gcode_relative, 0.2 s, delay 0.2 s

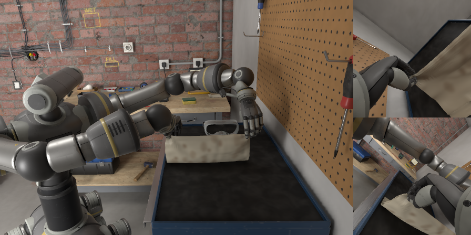R 524 277 138, -19 33 -92, -61 69 38, 0, tips 14 39 101, 17 49 105, 4 47 104, -10 43 102, -23 45 92. L 711 462 138, 12 0 -99, -70 71 -8, 0, tips 14 -38 101, 18 -49 105, 3 -46 104, -11 -42 102, -23 -44 92. Camera 1143 -222 508, -71 61 -36, 67 74 -5

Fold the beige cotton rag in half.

T1 G91 G1 X18.7 Y-20.8 Z-21.6 A-0.1 B0.5 C0.4 S0.0
T2 G91 G1 X18.9 Y-20.5 Z-21.2 A1.8 B0.0 C0.0 S0.0
